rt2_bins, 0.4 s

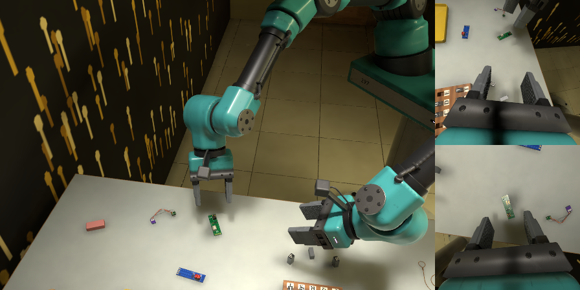R 835 2 73, 19 36 -91, 88 -47 0, 58. L 736 188 101, 42 -73 -54, -87 -49 -1, 58. Camera 1161 559 793, -39 -64 -66, -84 55 -3

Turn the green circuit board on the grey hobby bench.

0 140 153 117 139 122 155 98 132 124 125 105 117 183 98
